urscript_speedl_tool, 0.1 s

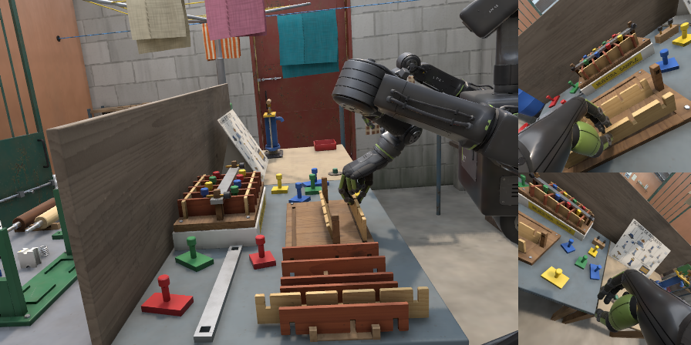R 388 222 1447, 0 100 0, -97 0 26, 15, tips 15 32 124, 24 62 126, 6 62 126, -10 40 66, -22 39 60. L 223 358 1071, -10 99 9, 99 10 -3, 4, tips 16 -38 123, 23 -56 125, 6 -57 124, -10 -43 56, -22 -42 51. Base. Camera 436, -2 24 97, 100 9 0

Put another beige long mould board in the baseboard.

speedl(in_tool([-0.004, -0.001, 0.002, 0.00, 0.00, 0.00]), a=5) # right
rq_move(215) # right
set_thumb([0.000, 0.000, 0.000]) # right
set_index([0.000, 0.000, 0.000]) # right
set_middle([0.000, 0.000, 0.000]) # right
set_ring([0.000, 0.000, 0.000]) # right
set_little([0.000, 0.000, 0.000]) # right
speedl(in_tool([-0.007, 0.003, 0.015, 0.00, 0.00, 0.00]), a=5) # left
rq_move(255) # left
set_thumb([0.000, 0.000, 0.000]) # left
set_index([0.000, 0.000, 0.000]) # left
set_middle([0.000, 0.000, 0.000]) # left
set_ring([0.000, 0.000, 0.000]) # left
set_little([0.000, 0.000, 0.000]) # left
set_base([0.000, 0.000, 0.00])
